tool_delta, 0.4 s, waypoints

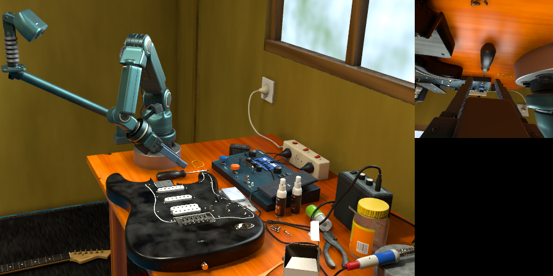R -65 581 1417, 70 65 30, -39 0 92, 51. Camera 1359, 1 34 94, 100 -3 0

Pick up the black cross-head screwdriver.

R538501519499500499494
